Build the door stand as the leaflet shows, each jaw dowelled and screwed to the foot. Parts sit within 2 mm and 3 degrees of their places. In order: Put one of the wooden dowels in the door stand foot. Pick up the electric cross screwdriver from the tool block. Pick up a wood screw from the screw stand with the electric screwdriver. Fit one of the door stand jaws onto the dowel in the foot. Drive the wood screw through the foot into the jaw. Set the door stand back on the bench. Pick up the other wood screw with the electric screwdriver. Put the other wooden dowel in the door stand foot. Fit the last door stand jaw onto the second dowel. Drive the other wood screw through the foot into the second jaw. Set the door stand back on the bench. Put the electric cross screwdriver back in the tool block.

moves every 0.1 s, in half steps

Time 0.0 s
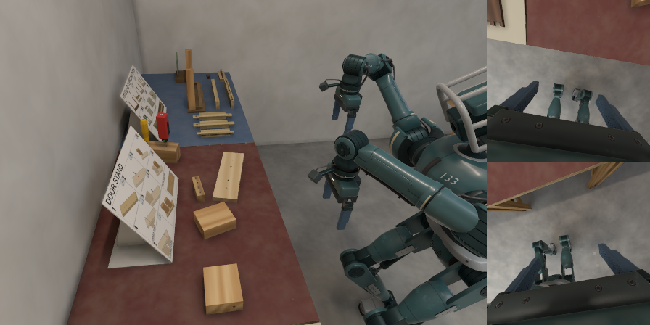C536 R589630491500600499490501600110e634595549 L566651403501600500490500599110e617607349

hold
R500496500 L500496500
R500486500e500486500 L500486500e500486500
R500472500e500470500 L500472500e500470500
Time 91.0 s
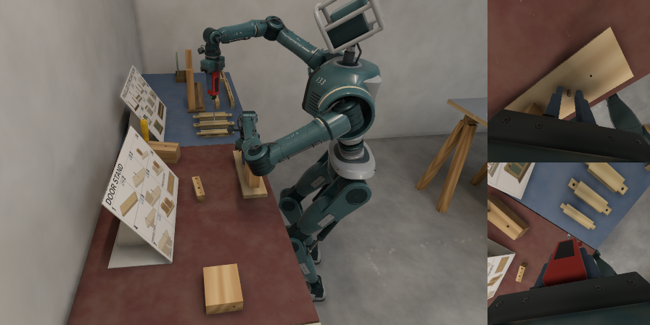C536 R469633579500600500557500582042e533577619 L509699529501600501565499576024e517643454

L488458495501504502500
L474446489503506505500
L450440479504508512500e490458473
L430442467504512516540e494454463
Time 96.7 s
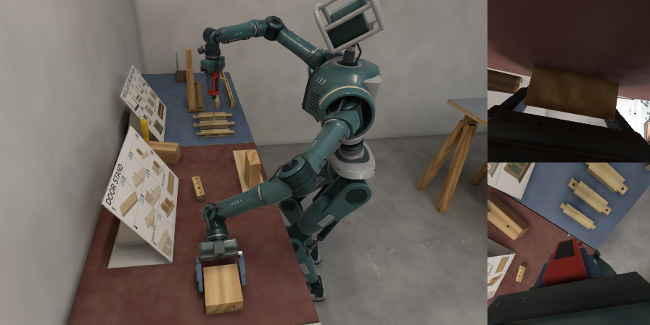C536 R469633579500600500557500582042e533577619 L492701374516547413598500518109e540627411

L501516486
L501510493
hold
hold
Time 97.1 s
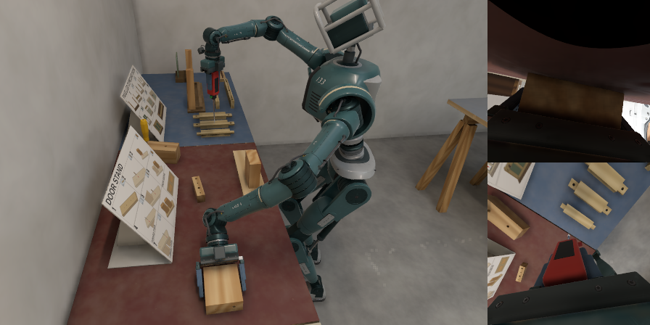C536 R469633579500600500557500582042e533577619 L492703372516547413598500518109e540628412

L500498500500500500460
L500498500500500500460
L500500500500500500460
L502500499500500500460
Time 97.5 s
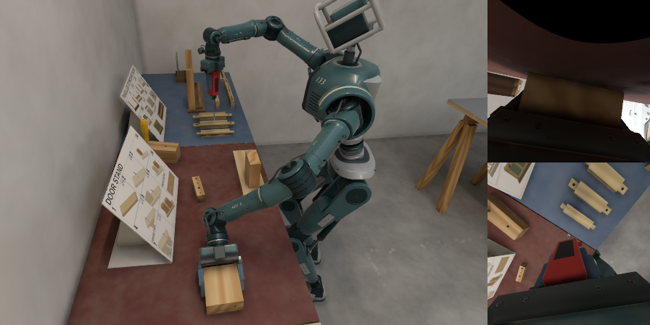C536 R469633579500600500557500582042e533577619 L492703373516547413598500518100e540628412

L502500499500500500490e494494501
L502500499500500500490
L500500500500500500490
hold
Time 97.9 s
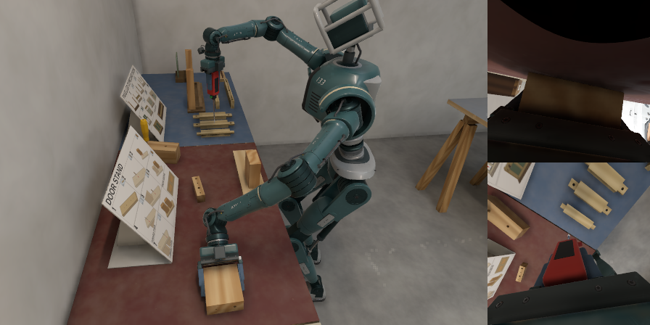C536 R469633579500600500557500582042e533577619 L492703372516547413598500518100e539627412

hold
hold
hold
L500492500
L500480500
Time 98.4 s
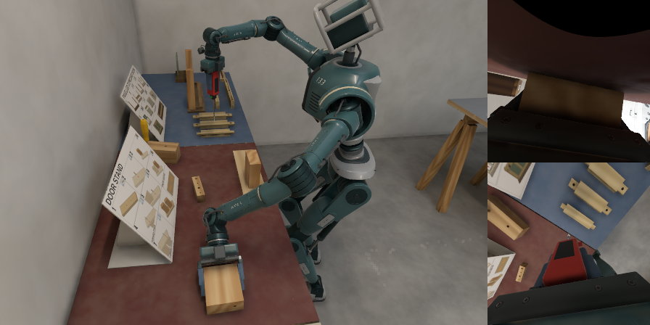C536 R469633579500600500557500582042e533577619 L492702373516547413598500518100e539627412

L500458500502502499500
L500438500504502498500
L500416500507506496500
L500402500510508493500
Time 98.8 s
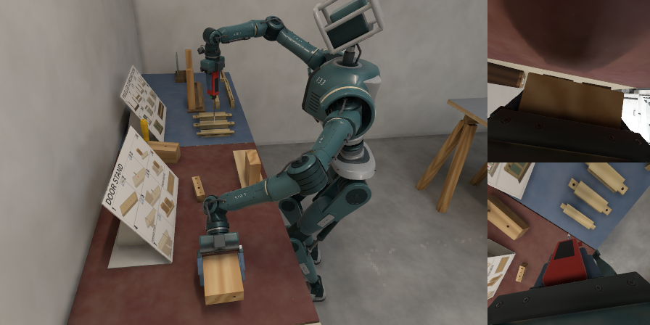C536 R469633579500600500557500582042e533577619 L492691373515549414599498516100e544621407

L500390500513512491500
L498384501516516487500
L498378501519518485500
L499380503521518484500
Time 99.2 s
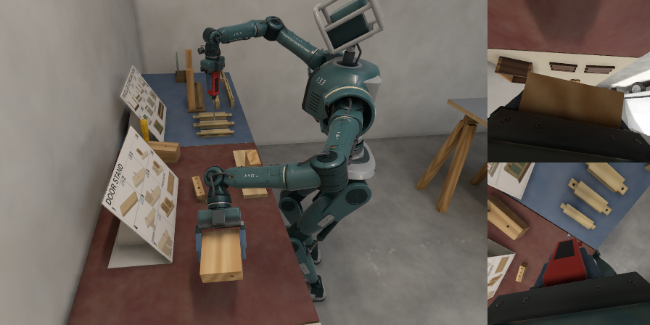C536 R469633579500600500557500582042e533577619 L492664373510560421599486502100e556612400

L501388511519518485500
L502398521519518485500
L504420546519518485500
L507444569521518484500
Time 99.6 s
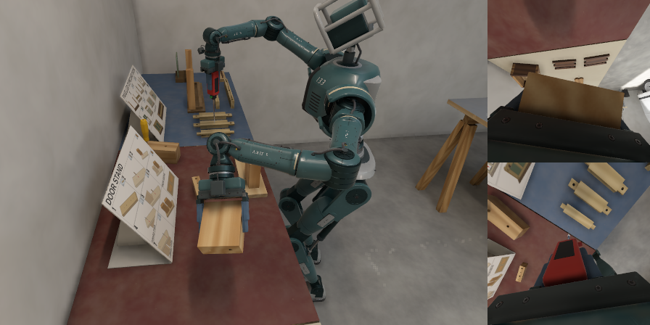C536 R469633579500600500557500582042e533577619 L492645380507570429596477486100e561608398

L509472595521518484500e491486505
L511490614522518486500e481482508
L510500626520518487500e473474512
L512504629521518484500e469466514
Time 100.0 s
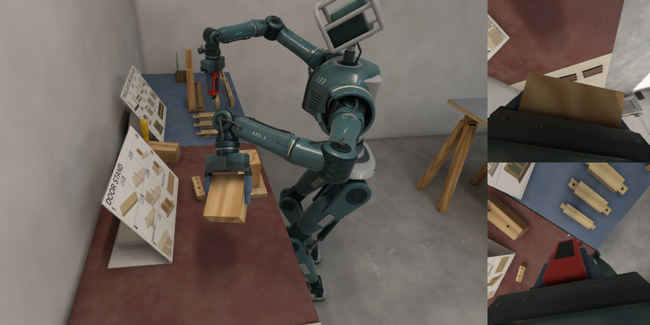C536 R469633579500600500557500582042e533577619 L494642403506580440590470469100e558605400

L512504629521518484500e463458520
L514504629521518484500e455462526
L515502630521518484500e452464530
L515504630523518483500e452454534
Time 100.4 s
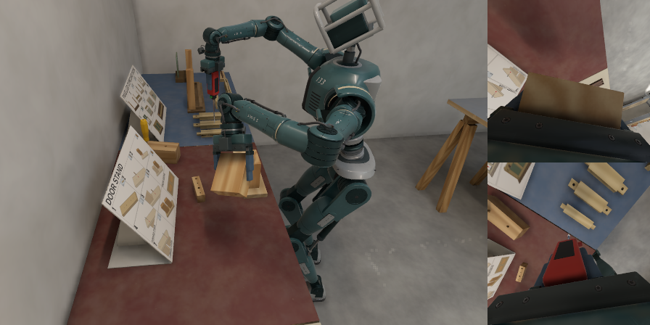C536 R469633579500600500557500582042e533577619 L497643430508587452581466452100e549597404

L513504631524518485500e451454540
L515502630522518486500e448464543
L515504632521518484500e446462551
L515504630521516484500e445460558
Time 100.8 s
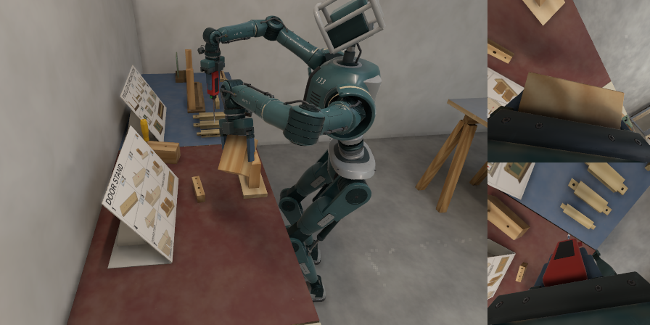C536 R469633579500600500557500582042e533577619 L500643457512593464570466437100e539588414

L515502630521516484500e445470563
L515502632524518485500e445486563
L515502632524518485500e447492567
L515502630524516485500e449494570
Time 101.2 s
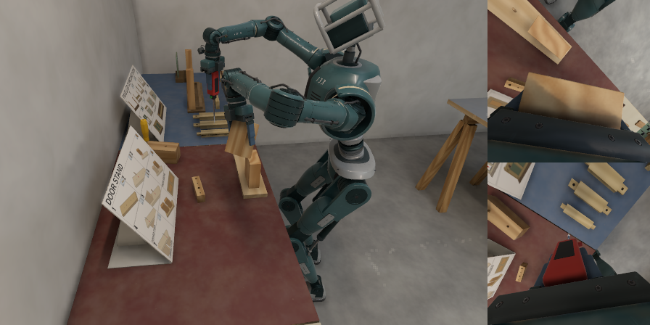C536 R469633579500600500557500582042e533577619 L504643484518596477557470424100e527584427

L515502632521516484500e450498576
L515502632521518484500e452504580
L517502631522518486500e455510582
L516502629524518485500e460514582
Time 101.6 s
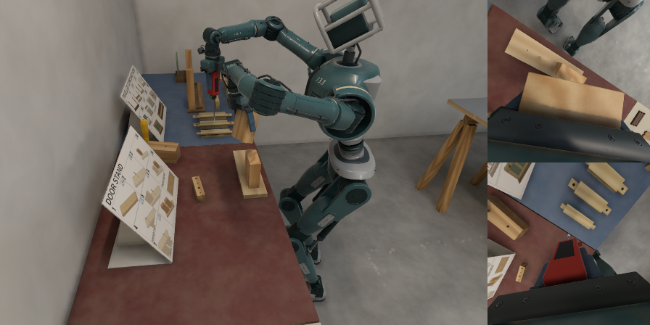C536 R469633579500600500557500582042e533577619 L507643510526596488543477413100e517584444

L516506625523516483500e464520582
L515516614523516483500e466540577
L514538595522516486500
L510562570522518486500
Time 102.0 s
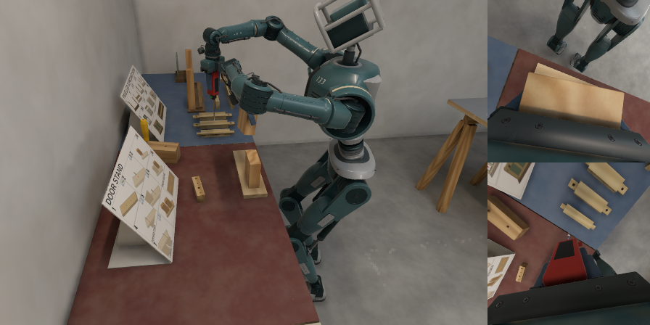C536 R469633579500600500557500582042e533577619 L510648532536593499529487405100e511591459

L506588542522516486500
L504602520519514485500e489574506
L504600507517512489500e495566498
L502584504511510492500e496556497
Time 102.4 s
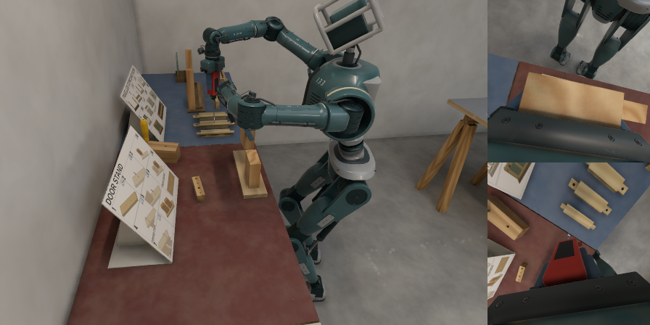C536 R469633579500600500557500582042e533577619 L511666536544590506519497402100e508606461

L501560502507506496500e498540501
L501538502504502498500
L500520500
hold
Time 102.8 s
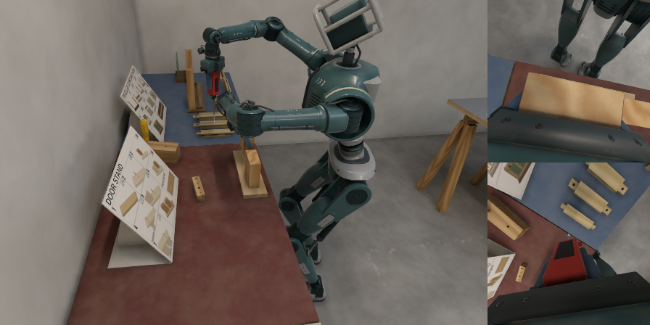C536 R469633579500600500557500582042e533578619 L511676536546588508516500401100e508612462

hold
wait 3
L502496499
hold
L502498499
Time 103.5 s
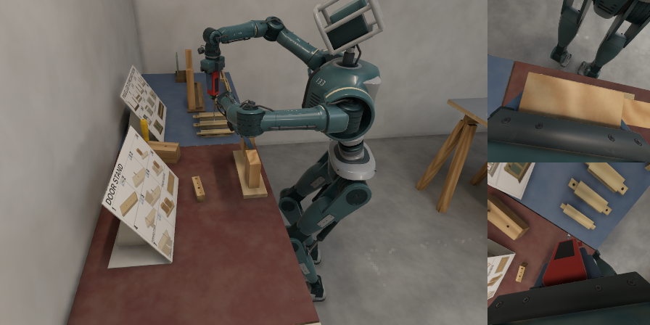C536 R469633579500600500557500582042e533578618 L511676536546588508517500401100e508612461

hold
hold
L500506500
L500516500
L499528498
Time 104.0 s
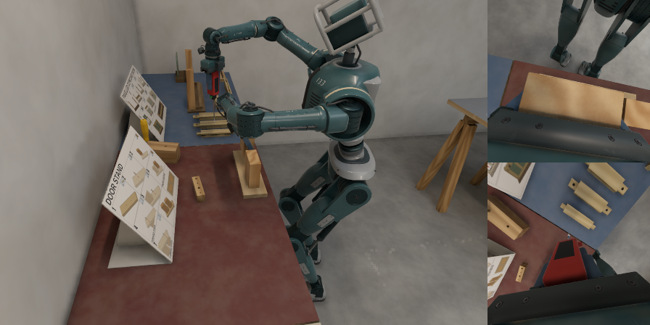C536 R469633579500600500557500582042e533578618 L511678536546588508517500401100e508613461

L497534499
L497532499502498499500
L500524500
L500518500
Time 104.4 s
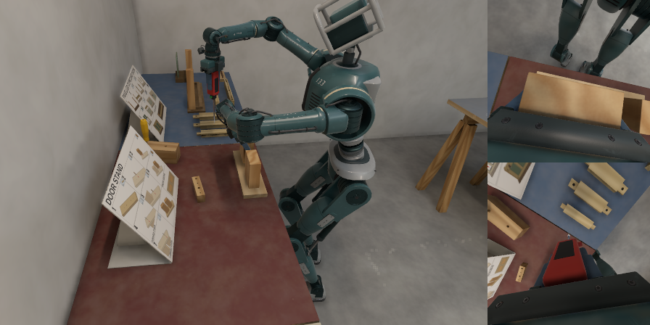C536 R469633579500600500557500582042e533578618 L511684535547588509517500402100e508617462

L500516500
L500512500
L501508497
hold
L501506497
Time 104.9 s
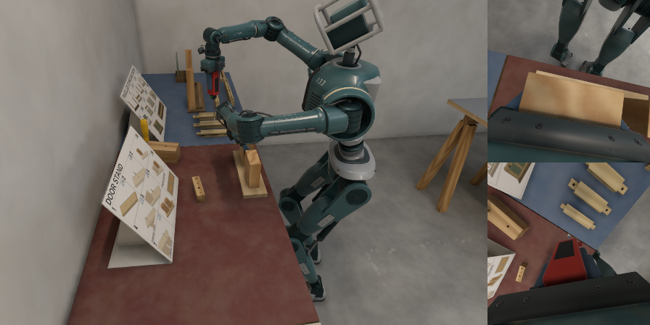C536 R469633579500600500557500582042e533578619 L511686536546588509518500402100e508619462

hold
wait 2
L501510497
L501516497
L501520497
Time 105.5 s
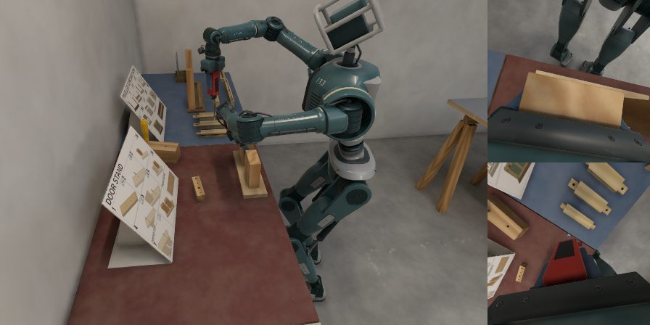C536 R469633579500600500557500582042e533578619 L511687536547588508518500402100e508619462

L501524497
L501526497
L501530497
L501532497
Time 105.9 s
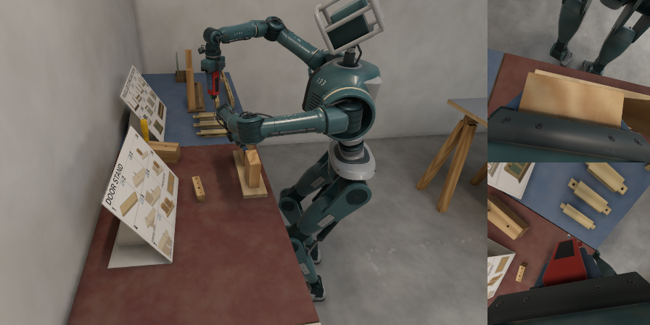C536 R469633579499600500557500582042e533577618 L510689536547588508518499402100e508620463

L501532497
L501534497
L501534497
L501534497
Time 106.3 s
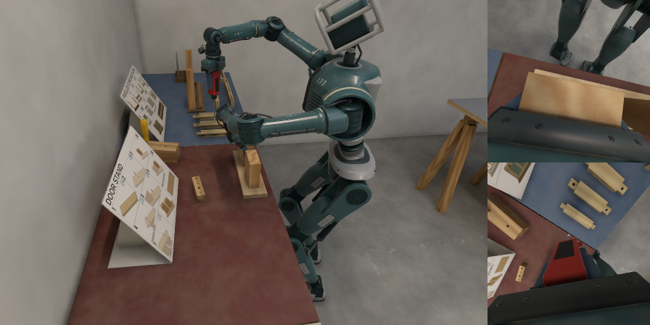C536 R470633579499600500557500582042e533578619 L510689536547588508518499402100e509621463

L501536497
L501536497
L503536496
hold
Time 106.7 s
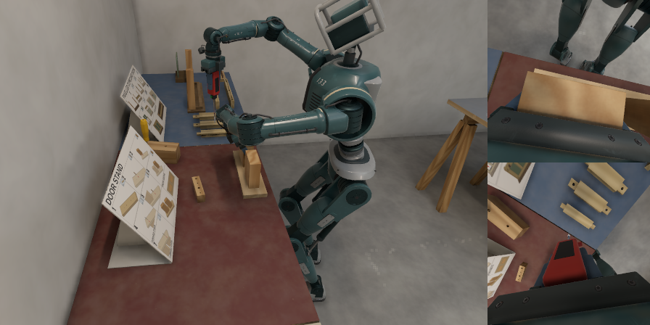C536 R470633579499600500557500582042e533578619 L510690536547588508518499402099e509621463

L503536496
L503536496
hold
L503534496
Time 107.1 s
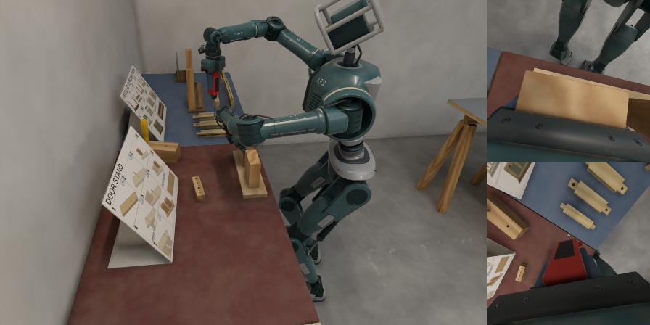C536 R469633579499600500557500582042e533578619 L510691536547588508518500402100e509622463

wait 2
L501526497
L501520497
L502512499
L500508500501502502510
L500506500
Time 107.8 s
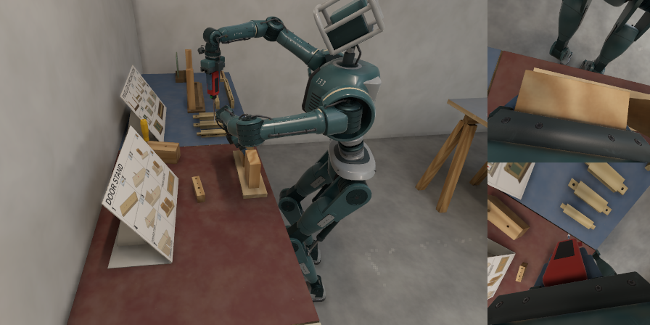C536 R469633579500600500557500582042e533578618 L510691536547588508518500402101e509622463

hold
hold
L502502499502500499500
hold
hold
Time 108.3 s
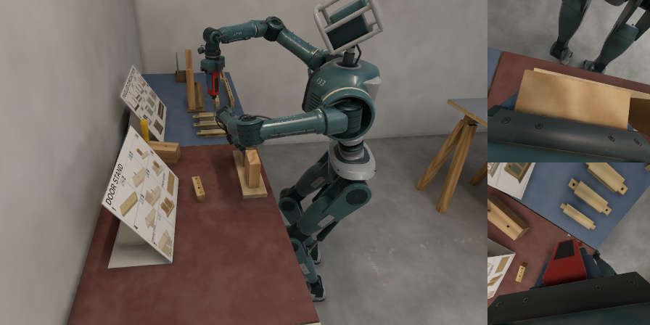C536 R469633579500600500557500582042e533577618 L510691536547588508517500401110e509622463

L497492499
L495480498
L488458499
L485440497
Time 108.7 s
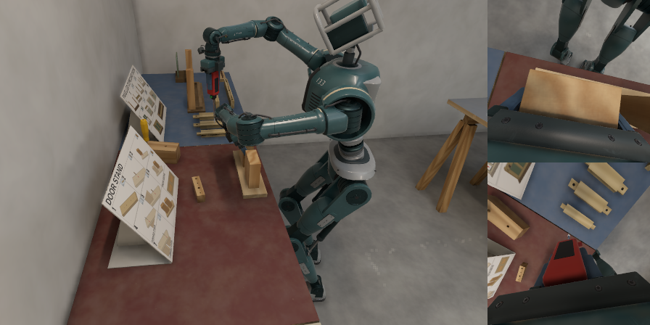C536 R469633579500600500557500582042e533578618 L509687536546588508517500402110e509620462

L482420496e497456495
L483410498e496446497
L487412498
L494424497
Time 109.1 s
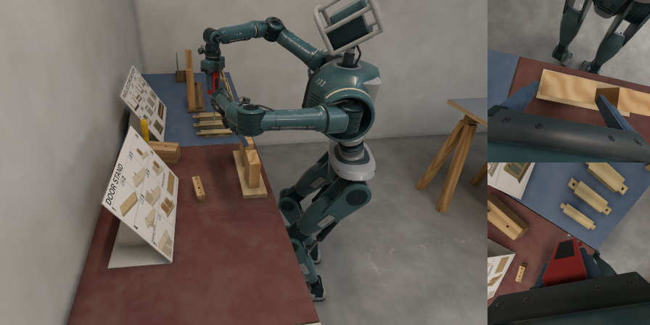C536 R469634579500600500557500582042e534578618 L506670535546588508517500402110e508611461

L497440499
L500464500
L500484500
hold
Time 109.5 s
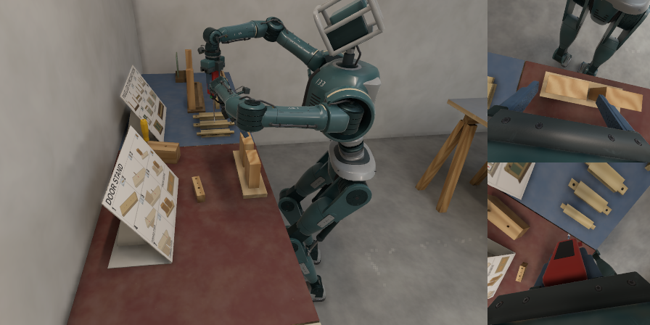C536 R469633579500600500557500582042e534578618 L505661535546588509517500402110e508607461

L500500500
hold
hold
B500499504
B499497512
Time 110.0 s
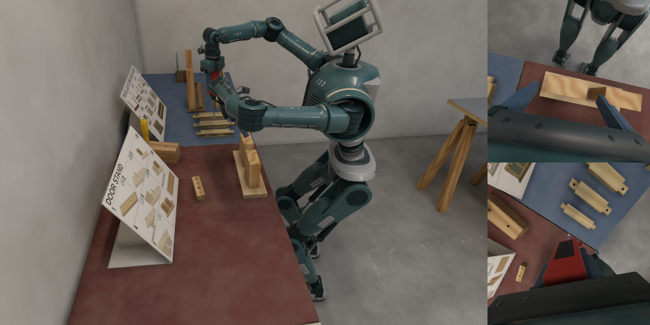C536 R469633578500600500556500583042e533578618 L505661534546588509518500402110e508607461

B499495523
B498493533
B498491542
B497489550
